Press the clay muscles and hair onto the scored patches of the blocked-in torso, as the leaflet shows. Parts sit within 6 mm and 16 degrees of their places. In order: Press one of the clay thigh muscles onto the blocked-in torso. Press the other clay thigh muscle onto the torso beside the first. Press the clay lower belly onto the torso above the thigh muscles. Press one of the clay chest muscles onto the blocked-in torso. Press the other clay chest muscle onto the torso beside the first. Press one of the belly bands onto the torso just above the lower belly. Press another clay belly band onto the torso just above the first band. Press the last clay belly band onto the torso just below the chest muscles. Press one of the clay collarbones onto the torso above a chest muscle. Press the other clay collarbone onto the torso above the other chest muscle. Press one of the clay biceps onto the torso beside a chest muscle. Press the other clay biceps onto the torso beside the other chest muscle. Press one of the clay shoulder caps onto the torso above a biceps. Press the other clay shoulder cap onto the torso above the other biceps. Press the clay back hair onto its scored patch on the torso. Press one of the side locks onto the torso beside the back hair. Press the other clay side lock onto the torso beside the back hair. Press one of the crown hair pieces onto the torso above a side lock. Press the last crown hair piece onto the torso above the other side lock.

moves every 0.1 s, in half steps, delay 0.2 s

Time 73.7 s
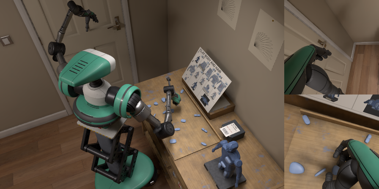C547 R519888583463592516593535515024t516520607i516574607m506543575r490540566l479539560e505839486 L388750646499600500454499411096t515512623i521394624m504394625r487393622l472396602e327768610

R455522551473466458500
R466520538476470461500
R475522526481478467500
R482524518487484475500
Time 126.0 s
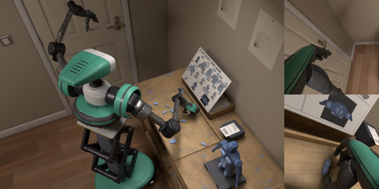C547 R556899558500600500600500493035t515512611i515581612m507543574r490541566l479540559e513829479 L388750646499600500454499411096t515512623i521394624m504394625r487393622l472396602e327768610

R502524501
R500520500
R500516500
hold
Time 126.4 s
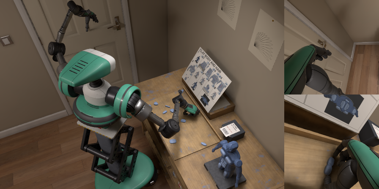C547 R557904558499600500600501494035t515512611i515581612m507543574r490541566l479540559e512831480 L388750646499600500454499411096t515512623i521394624m504394625r487393622l472396602e327768610

hold
hold
hold
R500508500t501505496i501495496
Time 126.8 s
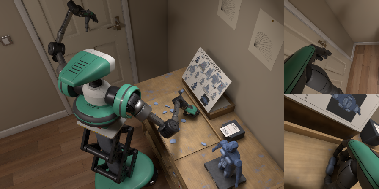C547 R557905558500600500600500494035t515512611i515581612m507543574r490541566l479540559e512832480 L388750646499600500454499411096t515512623i521394624m504394625r487393622l472396602e327768610

R500510500
Rt501505497
Rt500503499
Rt500502500i501496499r500500499
Rt500504500i501494499m500500498r500500497l500500498
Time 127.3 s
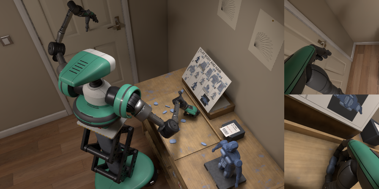C547 R557906558500600500600500494028t516517607i516577608m507543574r490541566l479540559e511832480 L388750646499600500454499411096t515512623i521394624m504394625r487393622l472396602e327768610

Rt500506499i501492498m500500497
Rm500500497r500500497l500500497
Rt501507499i501493499m500500497r500500497
Rt501505499i501494499m500500497l501500498
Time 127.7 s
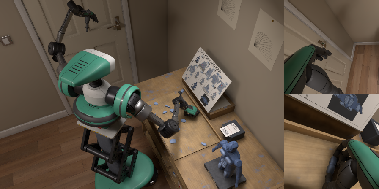C547 R557906558500600500600500494027t516517607i516575607m507543572r490540564l479540558e511832480 L388750646499600500454499411096t515512623i521394624m504394625r487393622l472396602e327768610

Rm500500497r500500497l500501498
hold
Rm500500497r499500497l500500498
Rr499501498l500501498
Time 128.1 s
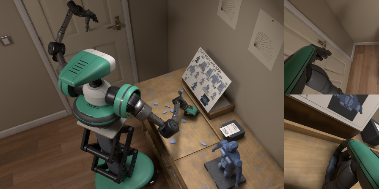C547 R557906558500600500600500494026t516518607i516575607m507543568r491540560l479540555e511832480 L388750646499600500454499411096t515512623i521394624m504394625r487393622l472396602e327768610

R500500500
R500492500m500501498r500501499l500501499
R500484500
R500472500t500504499i501495499m500501500r500501500
